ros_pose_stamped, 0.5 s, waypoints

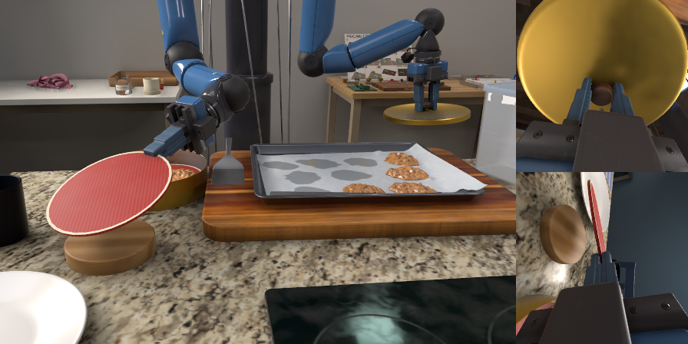R 623 -200 138, 72 -61 -32, 24 -21 95, 3. L 186 489 115, 3 10 -99, 7 -99 -9, 30. Base. Camera 1324 -80 369, -93 8 -36, 8 100 0
right_pose: {position: {x: 0.6230, y: -0.1998, z: 0.1379}, orientation: {x: 0.737, y: 0.339, z: 0.248, w: 0.529}}
right_gripper: {position: 0.0027}
left_pose: {position: {x: 0.1856, y: 0.4894, z: 0.1153}, orientation: {x: -0.998, y: -0.034, z: -0.018, w: 0.047}}
left_gripper: {position: 0.0304}
base: {forward: 0.0000, left: 0.0000, turn_left: 0.000}

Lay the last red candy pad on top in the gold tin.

right_pose: {position: {x: 0.4457, y: -0.1820, z: 0.1531}, orientation: {x: 0.753, y: 0.346, z: 0.236, w: 0.508}}
right_gripper: {position: 0.0000}
left_pose: {position: {x: 0.1853, y: 0.4892, z: 0.1157}, orientation: {x: -0.998, y: -0.034, z: -0.018, w: 0.047}}
left_gripper: {position: 0.0001}
